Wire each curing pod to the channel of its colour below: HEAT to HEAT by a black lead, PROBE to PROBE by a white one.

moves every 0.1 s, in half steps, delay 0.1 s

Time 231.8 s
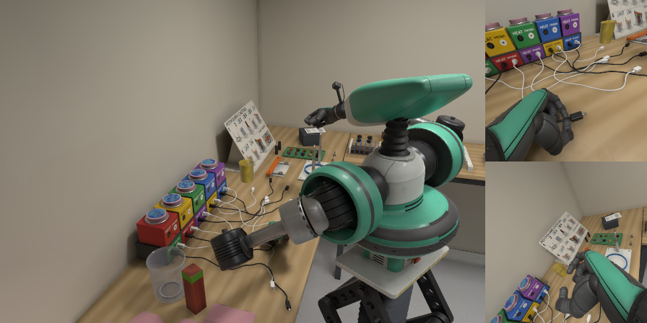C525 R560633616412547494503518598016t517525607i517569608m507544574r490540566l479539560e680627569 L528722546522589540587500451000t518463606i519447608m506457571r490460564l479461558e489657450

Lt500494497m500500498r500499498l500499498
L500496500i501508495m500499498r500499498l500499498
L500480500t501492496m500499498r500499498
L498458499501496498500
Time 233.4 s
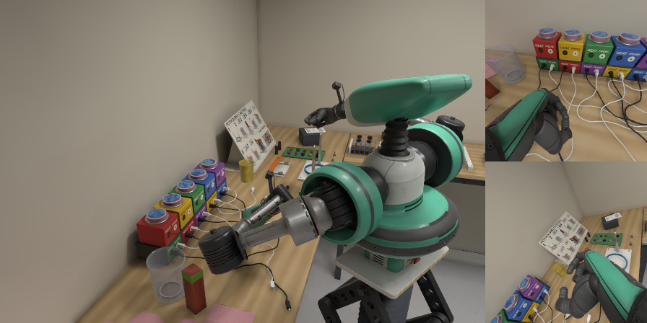C525 R560633616412547494503518598016t517525607i517569608m507544574r490540566l479539560e680627569 L502695533505583556597482517000t516460606i520451607m507455563r490457556l478458551e484648438

L435488469502464492500t502494497i501504497m500499497r500499498l500499498
L435488469503464490500t501499500i500499500m500499498r500499498
L433490468503464490500t501500499m500500502r500500501l501501501
L435488469503464490500t501500499m500501505r500502503l501502503
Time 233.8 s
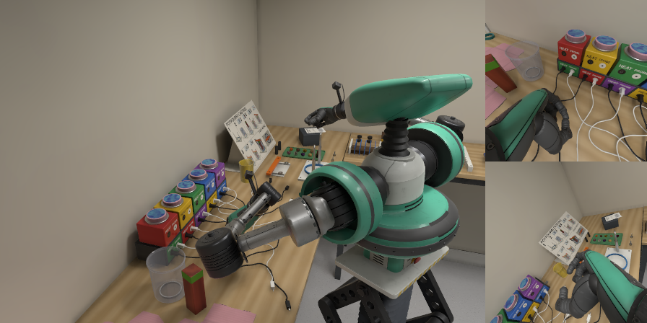C525 R560633616412547494503518598016t517525607i517569608m507544574r490540566l479539560e680627569 L488692526496581558587475542000t516460606i520449607m507454560r490456554l477457549e483644431

L435488469503464490500m500502505r500502504l501502504
L436488467503464490500m500501504r500501503l501501503
L435488469502464492500r500501502
L434490471504464493500m500500502r500500502l501500501e497482487
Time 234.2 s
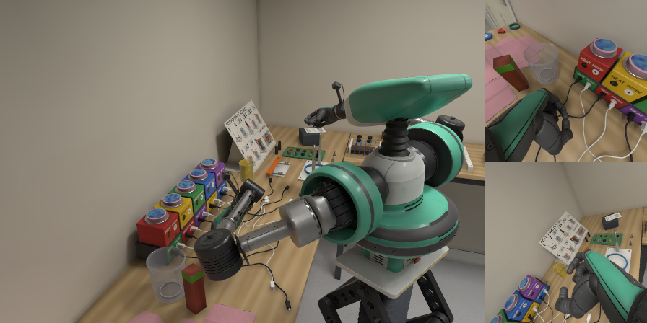C525 R560633616412547494503518598016t517525607i517569608m507544574r490540566l479539560e680627569 L474690518486581558571468562000t517461605i519449607m507456566r490458559l478459553e483641425

L433492473505464491500e497482487
L432496474503464490500t501498499i501501499r500500501l500500501e498490495
L431502481503464490500t501498500e499498502
L433512486503464490500e498504513
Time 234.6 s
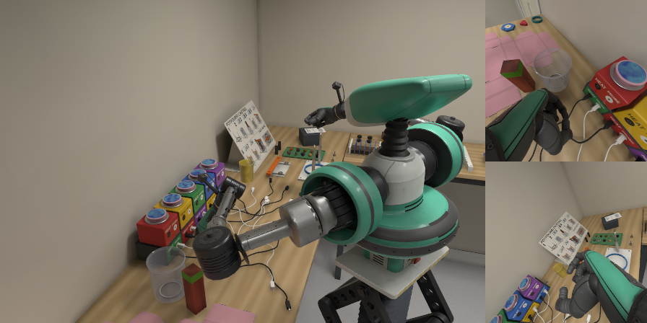C525 R560633616412547494503518598016t517525607i517569608m507544574r490540566l479539560e680627569 L459689512476580555549461578000t517461605i520449607m507456568r490458560l479460555e483638423

L439520496502470492500i500502500
L449526503500480496500
L463524506501490498500
L479518505
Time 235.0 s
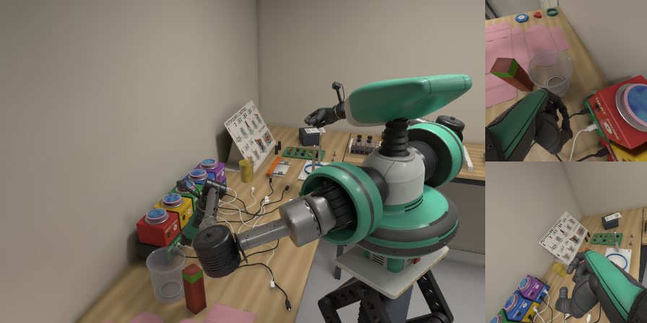C525 R560633616412547494503518598016t517525607i517569608m507544574r490540566l479539560e680627569 L446693511470581551531458585000t517461606i520449608m507456568r490458560l478460555e482639426

L490508502
hold
hold
hold
hold
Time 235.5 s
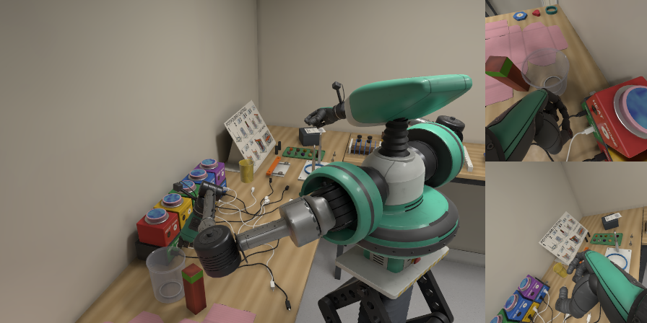C525 R560633616412547494503518598016t517525607i517569608m507544574r490540566l479539560e680627569 L444695512470581551531458585000t517461606i520449608m507456568r490458560l478460555e482641428

L509482505t500500499i500500499m500500501
L522466509499504502500t500505501i499492500m500500503r500500502l500500502
L543470517497518505500t500512500i499485500m500500505r500502504
L562484525496530507500t500513502i497484501m500500505
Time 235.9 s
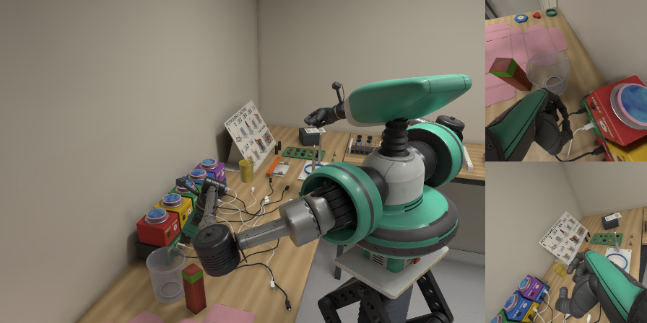C525 R560633616412547494503518598016t517525607i517569608m507544574r490540566l479539560e680627569 L447691513471581551534459584000t517463606i520445607m507456570r490459562l478460556e482640428

L570496529497536510500i498490500r500501503l500500502
L574504531496538512500t500504500r500500502
L574508531495536511500t500501499e500506513
L572510530495536509500
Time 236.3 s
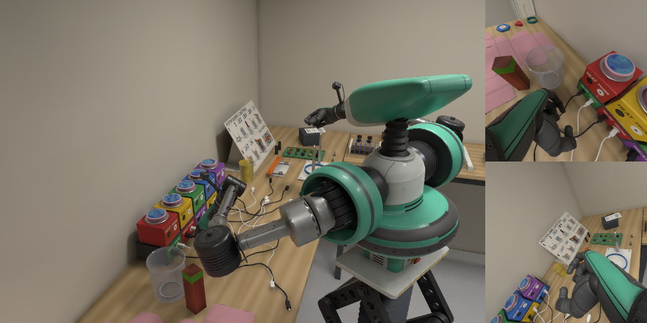C525 R560633616412547494503518598016t517525607i517569608m507544574r490540566l479539560e680627569 L463690520479581555558465573016t517475607i517432608m507456574r490460565l478460558e482641429

L570510529497538510500l501501501
L572510530497538510500
L572508530495536509500
L572510530495536509500
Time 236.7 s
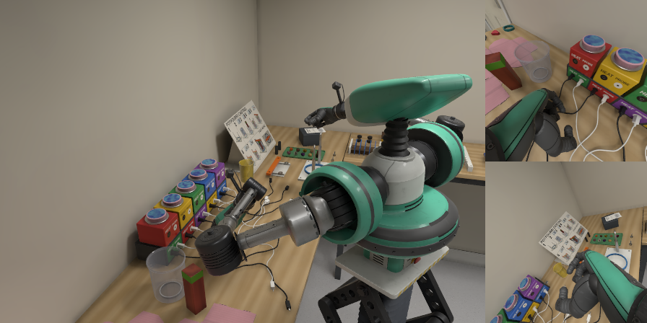C525 R560633616412547494503518598016t517525607i517569608m507544574r490540566l479539560e680627569 L479692527489581557579472555016t517475606i517432608m507456574r490460566l479461559e483643432

L571510532497536510500e502512528
L571510532497536510500
L572508530495536511500
L570508529495538511500
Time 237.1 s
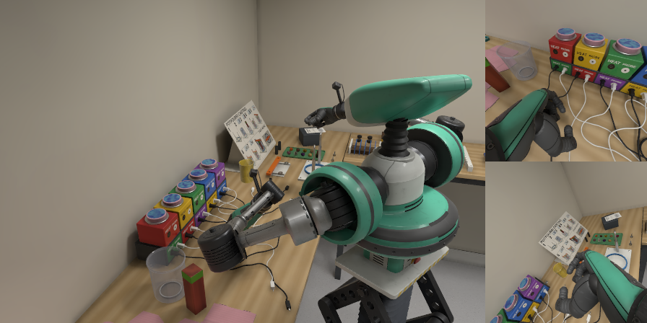C525 R560633616412547494503518598016t517525607i517569608m507544574r490540566l479539560e680627569 L494695534498583556592480533016t517475606i517432608m507456574r490460566l479461559e483647438

L572510530497538510500
L571510532497536510500e508510538
L571512532497536510500e509508540
L570514531495536509500e510510539
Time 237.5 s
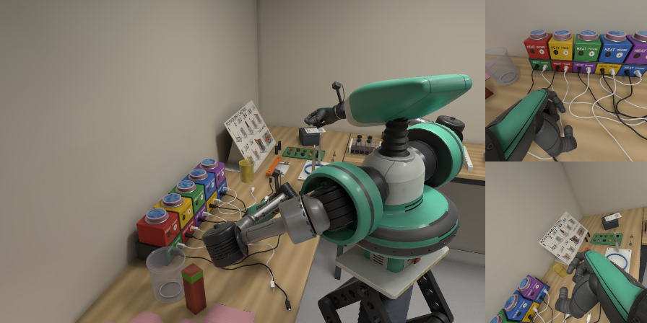C525 R560633616412547494503518598016t517525607i517569608m507544574r490540566l479539560e680627569 L510697541506585553599489507016t517475606i517432608m507456574r490460566l479461559e485650446

L569522528495536509500e513514536
L564532528497536510500e514514534
L553546523497538510500
L542558519495536509500
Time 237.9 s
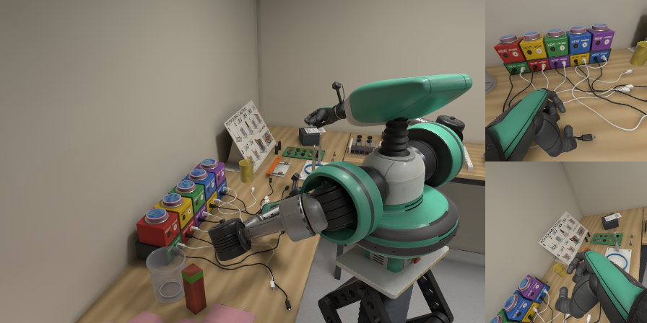C525 R560633616412547494503518598016t517525607i517569608m507544574r490540566l479539560e680627569 L525703547513587547598496480016t517475606i517432608m507456574r490460566l479461559e488653455

L526564511496530507500
L512560504499522506500
L503546499e503506499
L500530500500504500500
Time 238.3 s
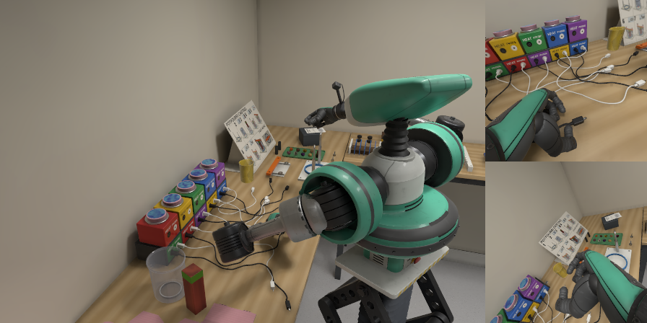C525 R560633616412547494503518598016t517525607i517569608m507544574r490540566l479539560e680627569 L530716549517589542592500461016t517475606i517432608m507456574r490460566l479461559e490656456

L500514500
hold
hold
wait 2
L500506504500498500500t500495500i500505500
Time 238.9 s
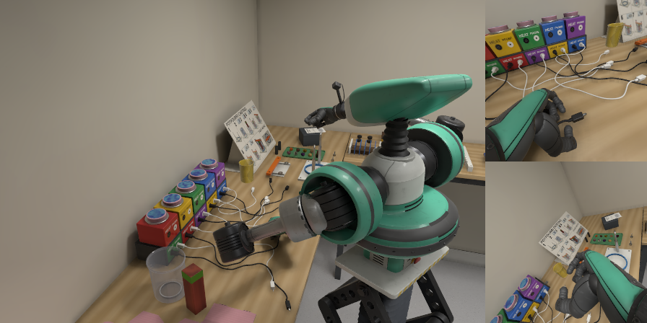C525 R560633616412547494503518598016t517525607i517569608m507544574r490540566l479539560e680627569 L530719549518589542592500460016t517475606i517432608m507456574r490460566l479461559e490657457

L501514507500496500500
L502516505
L501514503500498500500t501500500i500501500
L502510501500498500500t500499499i500503499r500499499
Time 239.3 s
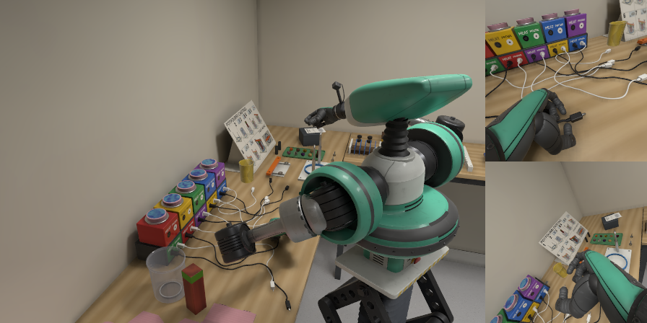C525 R560633616412547494503518598016t517525607i517569608m507544574r490540566l479539560e680627569 L530722551517589542592500462009t517470607i518437608m507456574r490460566l479461559e491658458

L500506500t500501500i500501500r500499500
Lt500499499i500502499
L500502500t500499500i500499500r500500501
L500502500t500498501i500502501
Lt500496501i501504501
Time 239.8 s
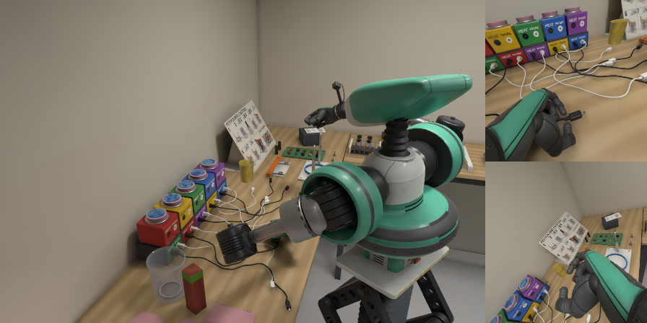C525 R560633616412547494503518598016t517525607i517569608m507544574r490540566l479539560e680627569 L530723551517589542593500462007t518469606i518438607m507456574r490460566l479461559e492659458

Lt500495501
Li500505500
Lt499497500i500505500
Li500505500
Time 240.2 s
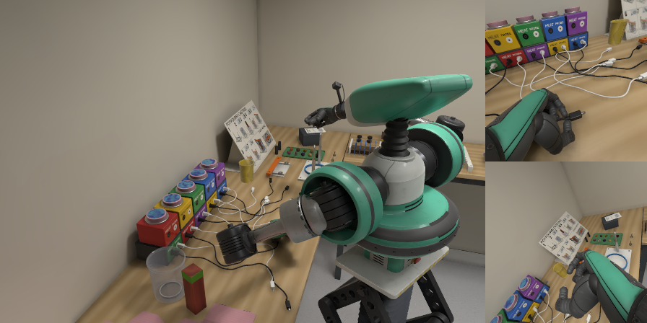C525 R560633616412547494503518598016t517525607i517569608m507544574r490540566l479539560e680627569 L530723551517589542593500462000t518465607i519443608m507456574r490460566l479461559e492659458

Lt499498500i500505500
Lt499502500i500501500
Lt500496497i501505497m500500499r500500499l500500499
Lt501490494i502510494m500500497r500500497l500500497
Lt501486493i503513492
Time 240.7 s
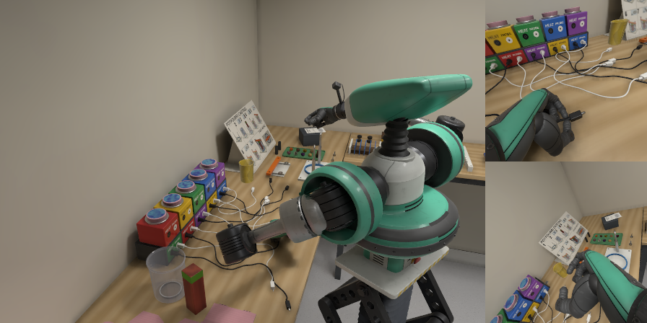C525 R560633616412547494503518598016t517525607i517569608m507544574r490540566l479539560e680627569 L530723551517589542593500462000t518464606i519447607m507456573r490460566l479461559e492659458

Lt501489495i502510494m500500497r500500497l501499497
Lt501488494i502511493m500500497r500500497l501499498
Lt501487493m500500497l501499498
Lm500500497r500500497l500500498
L500498500m500500497l500500498
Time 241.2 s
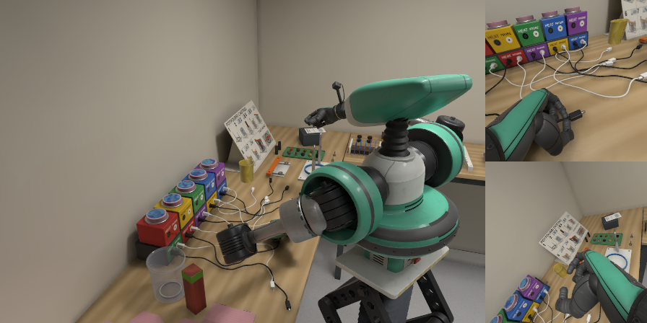C525 R560633616412547494503518598016t517525607i517569608m507544574r490540566l479539560e680627569 L530723551517589542593500462000t518463606i519448607m507456569r490460561l479460555e492659458

L500478500500498500500i503512493m500500497r500499497l500500498
L498456499501496498500t501489494i502510494m500500497r500499497l500499498
L493436496502484496500t500493497i501507497m500500497e490482502
L487424491504470493500t500494497i501506497m500499498r500499498l500499499e491484504
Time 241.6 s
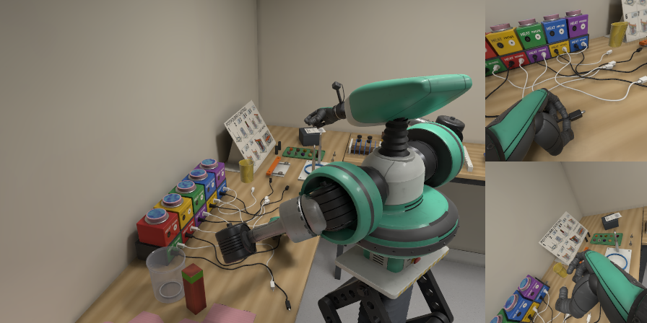C525 R560633616412547494503518598016t517525607i517569608m507544574r490540566l479539560e680627569 L530719551517589543593500464000t518463606i519448607m507456565r490459558l479459552e491658458

L474424485503464490500t500493497l500499499e490486497
L462434478504464488500t501491496i502508495r499499499e488488485
L447448473505464489500t501490495i502510494r499499499e485486472
L437462466505462489500t501489494i502511493e485486463
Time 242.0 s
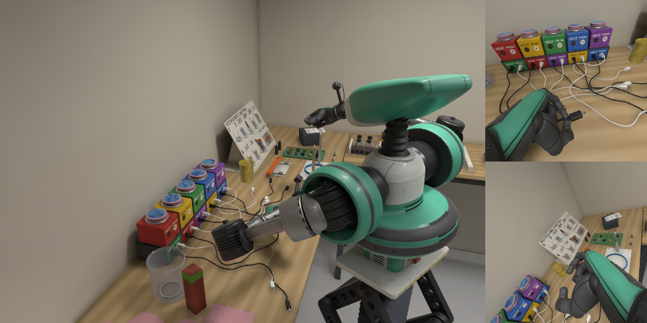C525 R560633616412547494503518598016t517525607i517569608m507544574r490540566l479539560e680627569 L524703548512587549599494487000t518463606i519448608m507455563r490458556l478458551e489655457

L431474463503462490500t501487493i501512492e485486459
L430482462503464490500t501486492i502513491r500499500e486486457
L428488461503464490500t501488494i502511493e488486453
L428490461505464491500t501492496i502508496e490484454
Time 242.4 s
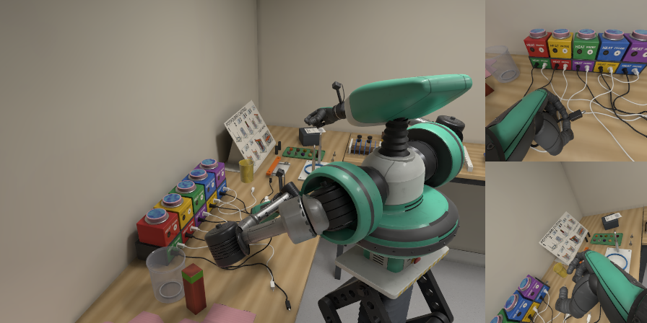C525 R560633616412547494503518598016t517525607i517569608m507544574r490540566l479539560e680627569 L510697540504584554598486514000t518463606i519448608m507455563r490457556l478458551e486652448

L427490463505464491500t500494497i501506497
L427490463504462488500i500507496
L428488461504462488500
L428490461503464490500
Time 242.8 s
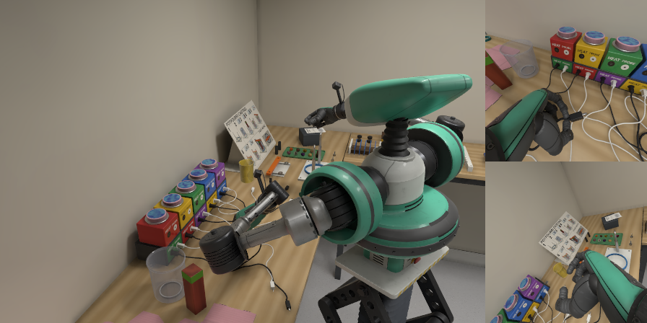C525 R560633616412547494503518598016t517525607i517569608m507544574r490540566l479539560e680627569 L494694531496582557589478539000t517463607i520448608m507455563r490457556l478458551e484648438

L429490464505464491500
L429488464505464491500e495476470
L428488461503464490500e495474470
L427490463503464490500e497478476
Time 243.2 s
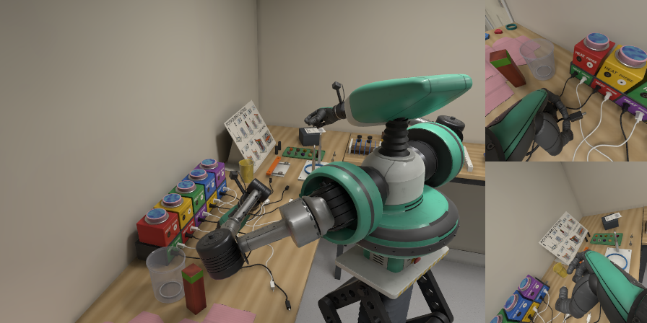C525 R560633616412547494503518598016t517525607i517569608m507544574r490540566l479539560e680627569 L478692523486581557574470561000t517463607i520448608m507455563r490457556l478458551e483644430

L426494465503464490500
L426496469505464491500
L424504473505464491500
L424512482503464490500
